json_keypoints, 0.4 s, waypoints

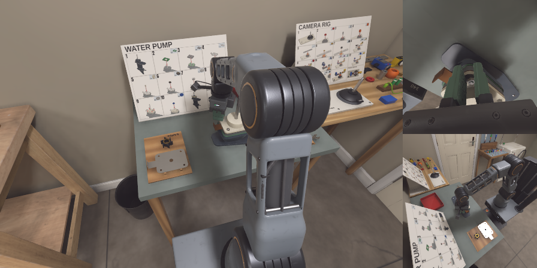R 512 -47 97, 0 0 -100, 85 -53 0, 15. Base. Head -14 49. Camera 16 147 590, 64 -16 -75, -25 -97 0
{"arm": {"points": [512.2, -47.1, 216.6, 497.0, -37.8, 96.6, 526.8, -56.4, 96.6]}, "base": [0.0, 0.0, 0.000], "head": [-0.249, 0.848]}

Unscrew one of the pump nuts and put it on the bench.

{"arm": {"points": [519.3, -57.7, 217.5, 516.9, -40.0, 97.5, 521.3, -74.8, 97.4]}}
